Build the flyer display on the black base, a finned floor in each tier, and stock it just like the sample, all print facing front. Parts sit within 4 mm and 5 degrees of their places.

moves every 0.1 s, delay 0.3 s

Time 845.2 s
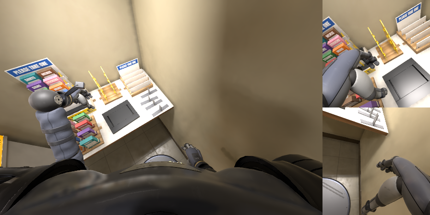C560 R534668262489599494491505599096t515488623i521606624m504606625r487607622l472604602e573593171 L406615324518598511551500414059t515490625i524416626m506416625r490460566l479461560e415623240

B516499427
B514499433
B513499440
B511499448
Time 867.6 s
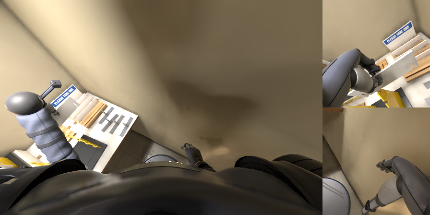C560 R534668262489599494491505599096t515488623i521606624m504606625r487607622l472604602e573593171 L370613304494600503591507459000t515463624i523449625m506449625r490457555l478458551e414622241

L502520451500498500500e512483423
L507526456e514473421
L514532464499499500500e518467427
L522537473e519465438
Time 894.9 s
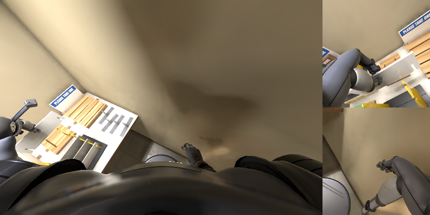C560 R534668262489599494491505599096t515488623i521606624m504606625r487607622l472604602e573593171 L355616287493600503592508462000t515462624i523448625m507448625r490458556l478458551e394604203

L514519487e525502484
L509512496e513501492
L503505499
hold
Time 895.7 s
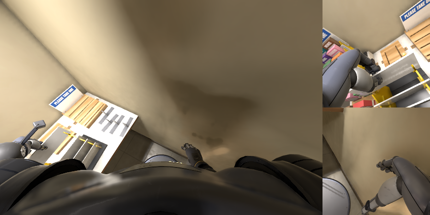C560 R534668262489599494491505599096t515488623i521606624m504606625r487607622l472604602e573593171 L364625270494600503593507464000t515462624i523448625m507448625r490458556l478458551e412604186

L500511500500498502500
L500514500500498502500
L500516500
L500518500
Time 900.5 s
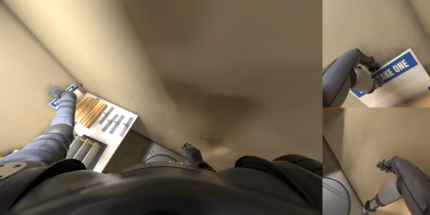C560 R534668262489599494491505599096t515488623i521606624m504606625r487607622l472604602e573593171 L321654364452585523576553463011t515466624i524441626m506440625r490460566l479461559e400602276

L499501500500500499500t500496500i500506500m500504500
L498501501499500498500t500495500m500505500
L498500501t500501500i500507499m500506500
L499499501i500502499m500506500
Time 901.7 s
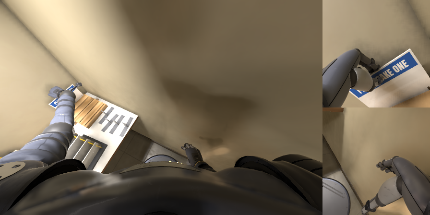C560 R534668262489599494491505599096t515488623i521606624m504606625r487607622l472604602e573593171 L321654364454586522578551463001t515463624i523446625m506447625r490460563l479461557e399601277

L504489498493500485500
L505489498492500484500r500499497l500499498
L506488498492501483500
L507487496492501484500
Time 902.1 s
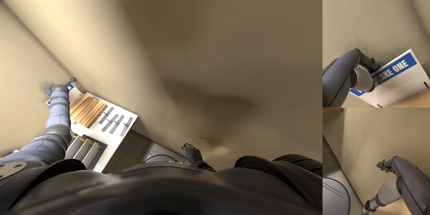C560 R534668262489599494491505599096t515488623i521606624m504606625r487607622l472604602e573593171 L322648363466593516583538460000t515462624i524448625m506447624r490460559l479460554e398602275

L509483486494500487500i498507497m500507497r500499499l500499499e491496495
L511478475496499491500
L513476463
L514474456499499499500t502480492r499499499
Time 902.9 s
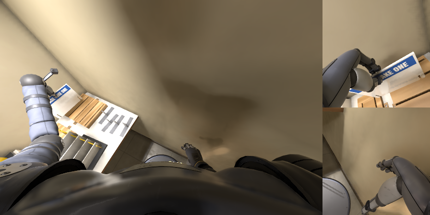C560 R534668262489599494491505599096t515488623i521606624m504606625r487607622l472604602e573593171 L331632345494600503590506458000t515462624i524449625m507448624r490458556l478458551e392603265

L514476453
L514476452500498501500t503479492i498506498m499506498r500499500
L514475452
L514475452500498501500e503503468
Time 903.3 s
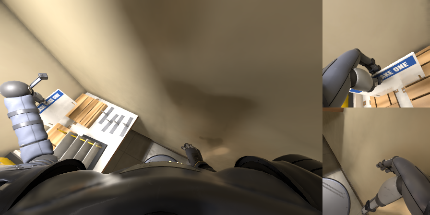C560 R534668262489599494491505599096t515488623i521606624m504606625r487607622l472604602e573593171 L338622325493600503591508459000t514462624i524449625m507448624r489458556l478458551e392609248

L514476453500498501500
L514476453500498501500t502481492i498509496m499508496
L514475452500498501500
L514475452
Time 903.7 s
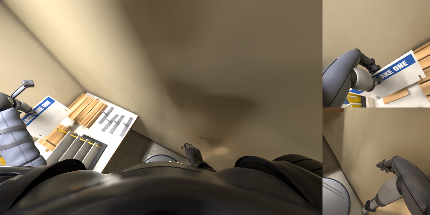C560 R534668262489599494491505599096t515488623i521606624m504606625r487607622l472604602e573593171 L344611305491600504592510461000t515461624i523447625m506447625r490457556l478458551e394612233

L514477454500498501500
L513481458
L514489468500498500500
L514495480500498500500e508502487
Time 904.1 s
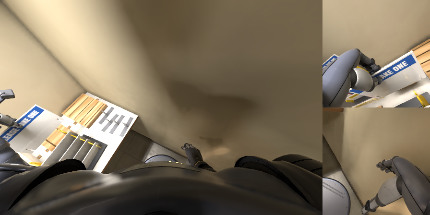C560 R534668262489599494491505599096t515488623i521606624m504606625r487607622l472604602e573593171 L349602287490599504592511462000t515461624i524448625m506447625r490457556l478458551e397613223

L509498491
Li498507497m499507496
hold
hold
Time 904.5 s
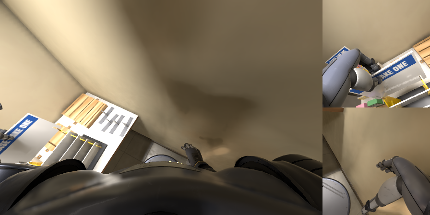C560 R534668262489599494491505599096t515488623i521606624m504606625r487607622l472604602e573593172 L355597274489599505592512464000t515461624i524448625m506447624r490457556l478458551e402614216

L499503500500499501500
L500506500501497502500
L500509500
L500512500
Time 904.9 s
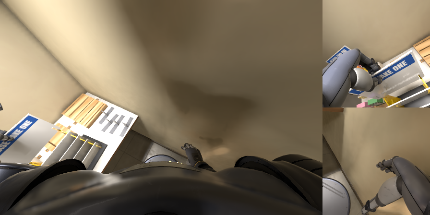C560 R534668262489599494491505599096t515488623i521606624m504606625r487607622l472604602e573593171 L356597273489599504593512465000t514461624i523447625m505447624r490457556l478458551e402614215

L500515500500499500500
L500516499
L500516499
L501514500
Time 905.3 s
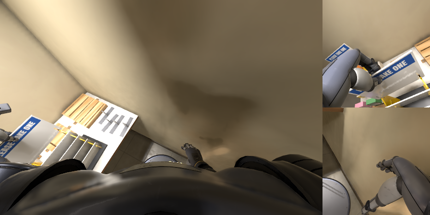C560 R534668262489599494491505599096t515488623i521606624m504606625r487607622l472604602e573593171 L356602273487599505593514467000t514461624i523447625m505447624r490457556l478458551e406616214

L501508500
L500502500
hold
hold
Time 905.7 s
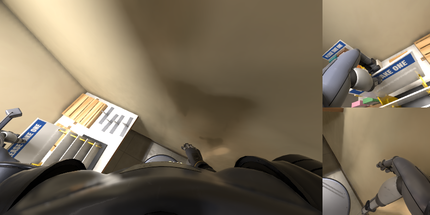C560 R534668262489599494491505599096t515488623i521606624m504606625r487607622l472604602e573593171 L356608273487599505594514468000t514461624i523447625m505447624r490457556l478458551e412618211

L501501500500502500500m500506497
L501504500500503501500
L501508500500502501500
L501512500500501500500
L500514500
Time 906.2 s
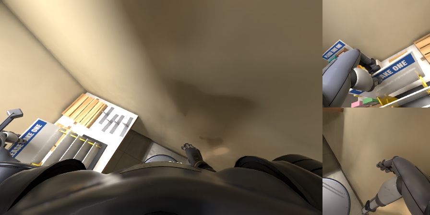C560 R534668262489599494491505599096t515488623i521606624m504606625r487607622l472604602e573593171 L356609273487599505593514467000t514461624i523447625m505447624r490457556l478458551e413618210

L500514500
L500509500
hold
hold
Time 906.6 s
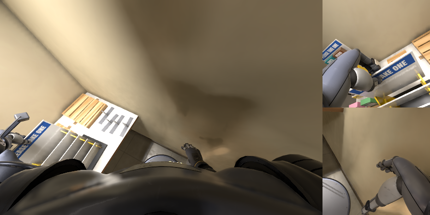C560 R534668262489599494491505599096t515488623i521606624m504606625r487607622l472604602e573593171 L356614273487599505593514465000t514461624i523447625m505447624r490457556l478458551e418619208

hold
L500501500t501485494i499506498m500505498
Lt500495498i500502499m500502499
Lt500501500i500499500m500499500
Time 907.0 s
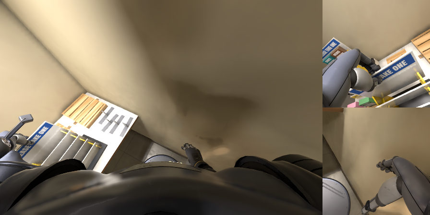C560 R534668262489599494491505599096t515488623i521606624m504606625r487607622l472604602e573593171 L356616273487599505593514465000t514461624i523447625m505447624r490457556l478458551e419619207

L500499500t500502500i500498500m500498500
L500489500t500503500i500497500m500497500
L501479503500501501500t500504500i500496500m500496500
L505478515499505503500i500494500m500496500r500502503l500501501
L510481530497510505500t501502500m500496501r500501503l501502505e472493513
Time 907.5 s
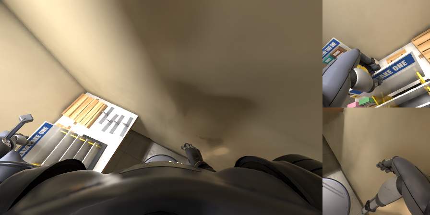C560 R534668262489599494491505599096t515488623i521606624m504606625r487607622l472604602e573593171 L356616273487599505593514465004t514463624i524445625m505445624r490457556l478458551e419619207

L513486541496514507500t501501500m501497501r500502506l500501504
L516491545495515508500r500501505
L519497542495516508500r500500504l500500502
L523503535495516508500r500500502
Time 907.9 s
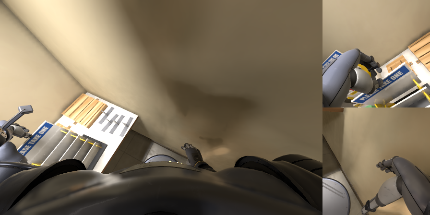C560 R534668262489599494491505599096t515488623i521606624m504606625r487607622l472604602e573593172 L358606282482598504587518455012t515467624i524439625m505440625r490458559l478460554e411618212

L528513526496516508500r500500502l501500502
L531521518496516508500
L533528514496516508500r500500502l500500502e508499480
L534532513496516508500l500500501
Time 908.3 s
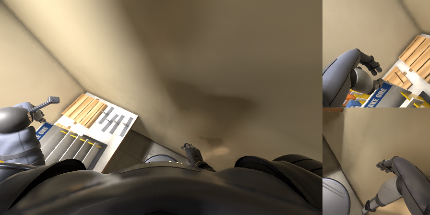C560 R534668262489599494491505599096t515488623i521606624m504606625r487607622l472604602e573593171 L367606298470595502572524435013t515467624i524439625m506439625r490459564l478460557e402615218

L535533511496516507500
L536532509496516507500l501501501
L537532507495516508500
L537532506495516508500
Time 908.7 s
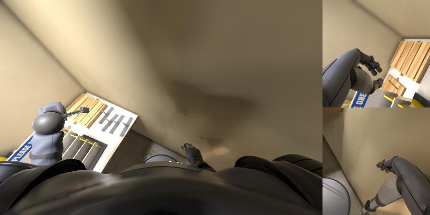C560 R534668262489599494491505599096t515488623i521606624m504606625r487607622l472604602e572593171 L379617304460592503554526420013t515467624i524439625m506439625r490459566l478460559e405615211

L537533506496516508500e504498491
L537533506496516508500
L536533506495516508500
L536532506495516507500
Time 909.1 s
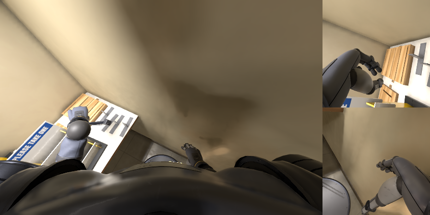C560 R534668262489599494491505599096t515488623i521606624m504606625r487607622l472604602e572593171 L396632308450586508527524407013t515467624i524439625m506439625r490459566l479461560e409615205

L536532506495516507500
L537532506496516508500
L537532506496516508500
L536532506495516508500t500502500i500498500m500498500e504506511
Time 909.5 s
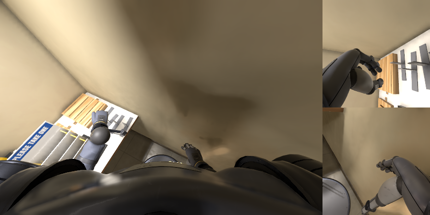C560 R534668262489599494491505599096t515488623i521606624m504606625r487607622l472604602e573593171 L412646311442580515501519402013t515467624i524439625m506439625r490459566l479461560e411615204

L534531506495515507500e503506513
L531529505496514506500i500499500m500499500e505506512
L525523504497511505500e505505510
L517515503498508504500
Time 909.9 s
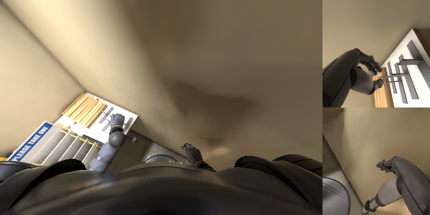C560 R534668262489599494491505599096t515488623i521606624m504606625r487607622l472604602e572593171 L428660314437574524475511404015t515468624i524438625m506438625r490459566l479461560e414618208

L509507501
L503502500
hold
L499500500
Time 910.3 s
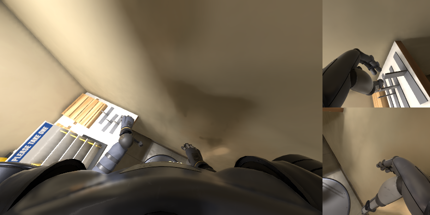C560 R534668262489599494491505599096t515488623i521606624m504606625r487607622l472604602e572593171 L437669316436570531461504408017t515469624i524437625m506437625r490459566l479461560e416620212

L499501500
L496508502
L493515503
L493517504
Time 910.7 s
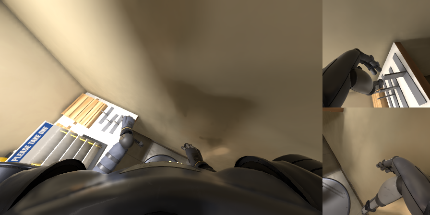C560 R534668262489599494491505599096t515488623i521606624m504606625r487607622l472604602e573593171 L438669316436570531461505408017t515469624i524437625m506437625r490459566l479461560e417620212

L494515503
L496509502
hold
L500500500
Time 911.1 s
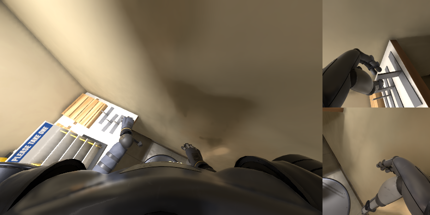C560 R534668262489599494491505599096t515488623i521606624m504606625r487607622l472604602e573593171 L435675317436570530461504408017t515469624i524437625m506437625r490459566l479461560e417620213

hold
Lt500497500i500504500m500504500
Lt500496500m500505500
L500501500i500505500m500505500
L500500500t500496500i500505500m500505500
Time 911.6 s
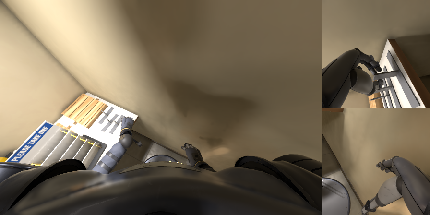C560 R534668262489599494491505599096t515488623i521606624m504606625r487607622l472604602e573593171 L434676317436570531461505408017t515469624i524437625m506437625r490459566l479461560e417621214

Li500505500m500505500
Lt500497500i500505500m500505500
Lt500496500i500505500m500505500
Lt500498499i500501499m500501499
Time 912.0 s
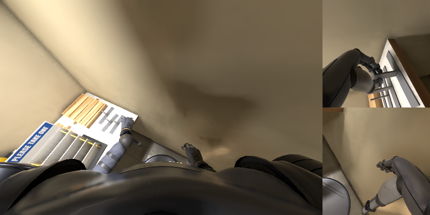C560 R534668262489599494491505599096t515488623i521606624m504606625r487607622l472604602e573593171 L434676317436570531461505408005t515464624i524444625m506444625r490459566l479461560e417621214

L500498499t501493497i499502498m499503497r500500498l500500499
L497492496t502487495i498504497m499505496r500500497l501500497
L492484491t502487495i498506498m499506497r500500497
L484479481t501488496r500500497l501499497
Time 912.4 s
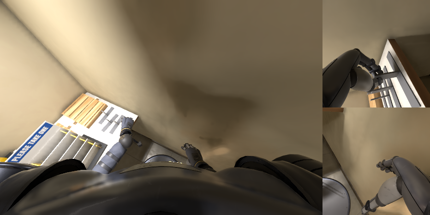C560 R534668262489599494491505599096t515488623i521606624m504606625r487607622l472604602e573593171 L434676317436570531461505408002t515463624i524447625m507447626r490459566l479461560e417621214

L477476472501500499500r500500497
L473474467r500500497l500500498
L473473466502500500500r500500497l500500498e469466469
L472473466
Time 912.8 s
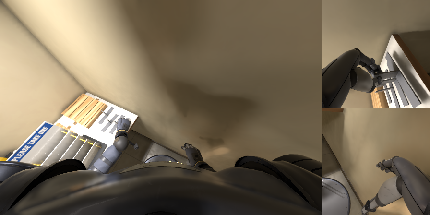C560 R534668262489599494491505599096t515488623i521606624m504606625r487607622l472604602e572593171 L430669311436571531461505408000t515461623i523447625m506447625r490460563l479460556e412617209

L472474467501500500500r500499497l500499498
L472474467501500500500
L474475468502500500500
L481482476r500499498l500499498
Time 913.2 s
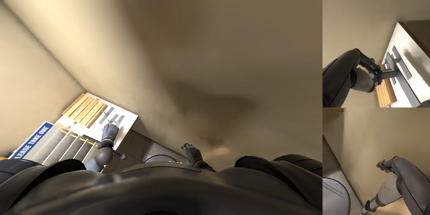C560 R534668262489599494491505599096t515488623i521606624m504606625r487607622l472604602e573593171 L418658297437571533461507408000t515461623i523447625m506447625r490460559l479460554e399603195

L488490485
L492494490
L492495491t501489496r499499499
L492495491500500500500
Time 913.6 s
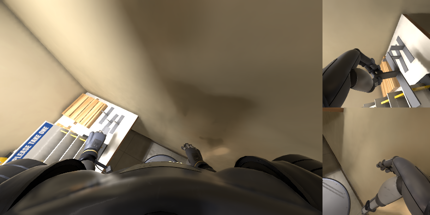C560 R534668262489599494491505599096t515488623i521606624m504606625r487607622l472604602e573593172 L408649285438570534460509409000t515461623i523447625m506447625r490458557l478459551e391584184

L493497490e516493481
L493496490e554507461
L492495489e575513457
L492494488e569509469
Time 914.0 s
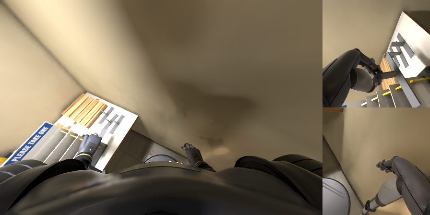C560 R534668262489599494491505599096t515488623i521606624m504606625r487607622l472604602e573593171 L405646281438570534460509409000t515462623i523447625m506447625r490458556l478458551e390578180

L492495488e556505480
L490496489501500500500e548504487
L489497490e542504492
L490497489e535502495
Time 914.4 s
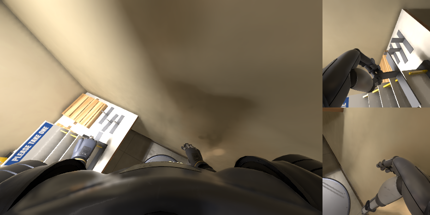C560 R534668262489599494491505599096t515488623i521606624m504606625r487607622l472604602e572593172 L401644276438570534461509409000t515462623i523447625m506447625r489458556l478458551e415581166

L491495489501500500500e530501497
L491495488e527501498
L490495487e525501499
L490496487e522500500
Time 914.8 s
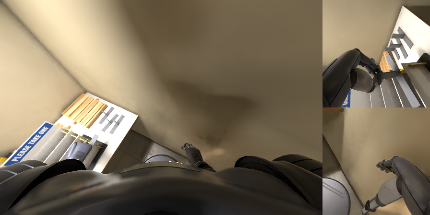C560 R534668262489599494491505599096t515488623i521606624m504606625r487607622l472604602e573593171 L397643272438570535461511409000t515462623i523447625m506447625r489458556l478458551e434582161

L490496488t500489496m500505498r500499500e518500500
L490495488501500500500e515500501
L489495486e514500502
L488495485e512499501
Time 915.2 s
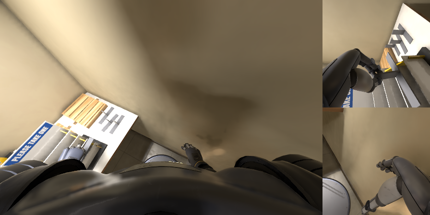C560 R534668262489599494491505599096t515488623i521606624m504606625r487607622l472604602e573593171 L392641266438570535461511409000t515462623i523447625m506447625r489457556l478458551e444582161

L491496490e507500501
L496498496e503500500
Le501500500
hold
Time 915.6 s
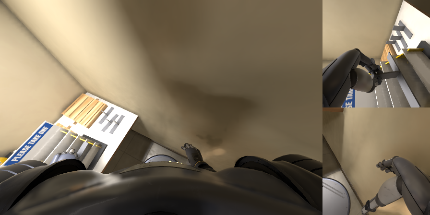C560 R534668262489599494491505599096t515488623i521606624m504606625r487607622l472604602e572593171 L387638260438570536461512409000t514461623i523447625m506447625r490457556l478458551e450581161

L501500500
L501500500501501499500
L500501500
L499505500502502500500
L498509501503503500500e495503501
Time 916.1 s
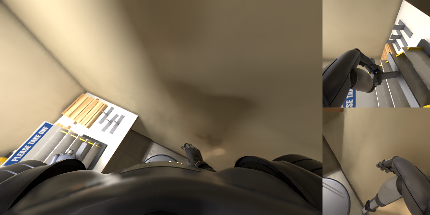C560 R534668262489599494491505599096t515488623i521606624m504606625r487607622l472604602e573593171 L387638259438570536461512409000t514461623i523447625m506447625r490457556l478458551e451581161

L498510501504504500500e495506503
L497510501503503500500e497508504
L497510501e497507503
L498510501e495504502
